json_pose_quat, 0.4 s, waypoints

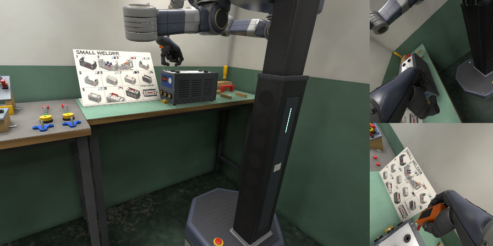R 490 198 1170, 0 -2 -100, 87 48 -1, 36, tips 16 20 124, 22 71 125, 4 71 125, -12 70 122, -27 68 109. L 283 258 1031, 0 0 -100, 0 100 0, 16, tips 17 -25 106, 17 -69 107, 7 -43 74, -10 -41 66, -21 -39 60. Base. Camera -561 747 1104, 78 -53 -34, -55 -83 5
{"right": {"position": [0.490, 0.198, 1.170], "rotation": [0.004, 0.508, 0.862, -0.011], "gripper": 0.036, "thumb": [0.016, 0.020, 0.124], "index": [0.022, 0.071, 0.125], "middle": [0.004, 0.071, 0.125], "ring": [-0.012, 0.070, 0.122], "little": [-0.027, 0.068, 0.109]}, "left": {"position": [0.283, 0.258, 1.031], "rotation": [0.000, 0.000, 1.000, 0.001], "gripper": 0.016, "thumb": [0.017, -0.025, 0.106], "index": [0.017, -0.069, 0.107], "middle": [0.007, -0.043, 0.074], "ring": [-0.010, -0.041, 0.066], "little": [-0.021, -0.039, 0.060]}, "base": [0.000, 0.000, 0.000]}

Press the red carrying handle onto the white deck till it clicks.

{"right": {"position": [0.490, 0.198, 1.165], "rotation": [0.005, 0.504, 0.864, -0.010], "gripper": 0.021, "thumb": [0.016, 0.054, 0.114], "index": [0.020, 0.053, 0.120], "middle": [0.004, 0.061, 0.122], "ring": [-0.012, 0.066, 0.121], "little": [-0.027, 0.069, 0.109]}, "left": {"position": [0.282, 0.258, 1.031], "rotation": [0.000, -0.002, 1.000, 0.001], "index": [0.017, -0.069, 0.108], "ring": [-0.010, -0.041, 0.065]}, "base": [0.000, 0.000, -0.001]}
